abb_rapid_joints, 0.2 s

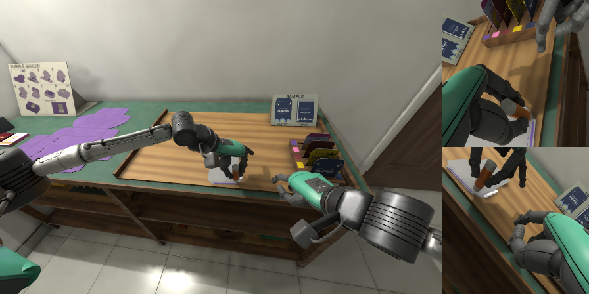R joints 58 55 -63 139 31 -67 49, 434 -51 814, 14 10 -99, 84 51 17, 0, tips 33 78 95, 28 109 121, 5 40 64, -10 37 59, -22 38 55. L joints 76 61 -70 121 72 -55 14, 483 104 820, -4 -7 -100, -69 72 -3, 12, tips 16 -32 124, 21 -59 127, 4 -58 126, -23 -133 110, -20 -37 55. Torso joints 159. Base. Head 18 29. Camera 190 28 1205, 69 27 -67, 30 -95 -7
T_ROB_R: MoveAbsJ [58.4,54.5,-63.0,138.9,31.3,-67.1,48.9], vmax, fine, tool0;
T_ROB_R: g_MoveTo 0.0;
T_ROB_R: Set_thumb [32.9,78.0,94.6];
T_ROB_R: Set_index [28.4,109.4,121.1];
T_ROB_R: Set_middle [5.2,40.2,64.2];
T_ROB_R: Set_ring [-9.9,37.3,59.0];
T_ROB_R: Set_little [-22.2,37.7,54.9];
T_ROB_L: MoveAbsJ [76.0,61.3,-69.6,121.5,72.3,-54.6,14.1], vmax, fine, tool0;
T_ROB_L: g_MoveTo 11.8;
T_ROB_L: Set_thumb [15.7,-31.6,123.9];
T_ROB_L: Set_index [21.1,-59.2,127.0];
T_ROB_L: Set_middle [4.0,-57.6,125.7];
T_ROB_L: Set_ring [-23.4,-132.6,109.7];
T_ROB_L: Set_little [-20.4,-37.3,54.7];
Set_torso [159.1];
Set_base [0.0,0.0,0.0];
Set_head [18.1,29.3];

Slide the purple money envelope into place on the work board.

T_ROB_R: Set_thumb [32.9,78.5,94.6];
T_ROB_R: Set_index [28.4,109.5,121.1];
T_ROB_R: Set_middle [5.2,39.6,64.8];
T_ROB_R: Set_ring [-9.9,37.3,58.9];
T_ROB_R: Set_little [-21.7,38.1,55.2];
T_ROB_L: MoveAbsJ [75.7,61.9,-69.1,120.4,77.3,-53.8,6.6], vmax, fine, tool0;
T_ROB_L: g_MoveTo 0.0;
T_ROB_L: Set_thumb [16.5,-42.9,120.7];
T_ROB_L: Set_index [20.6,-50.7,123.9];
T_ROB_L: Set_middle [4.1,-52.9,123.3];
T_ROB_L: Set_little [-20.2,-36.7,55.3];
